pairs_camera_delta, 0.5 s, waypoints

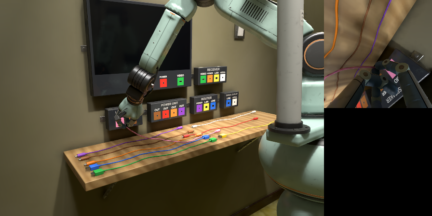R -149 74 989, -32 69 65, -46 -71 53, 14, tips 0 29 102, 7 -2 140, -9 -1 141. Base. Camera 1171, -1 -98 -22

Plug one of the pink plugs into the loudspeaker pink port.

position x=-3 y=-1 z=+5 rotation rx=+0.0 ry=+0.0 rz=+0.1 grip=+8 thumb thumb_x=+0 thumb_y=+0 thumb_z=+0 index index_x=-21 index_y=-2 index_z=-14 middle middle_x=+21 middle_y=-4 middle_z=-14 | base forward=+0 left=+0 turn_left=+0.0
